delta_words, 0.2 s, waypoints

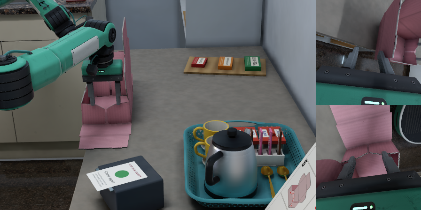R -170 581 1355, 0 99 11, -100 0 0, 64. L -244 580 1653, 57 72 -39, 3 -50 -87, 46. Base. Camera 1460, -1 41 91, 100 3 0

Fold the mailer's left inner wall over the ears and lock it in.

R left 1 down 16 away 1 tipleft 1 open 1 L right 32 up 17 near 14 cw 2 tipleft 3 open 14 B500500500
